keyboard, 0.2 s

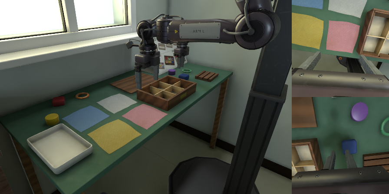R 225 379 1204, 0 100 -1, 65 0 76, 27. L 8 302 745, 0 100 0, 59 0 81, 110. Base. Camera 482, 0 45 89, 100 0 0

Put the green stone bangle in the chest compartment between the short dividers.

R> d15 w37 z3
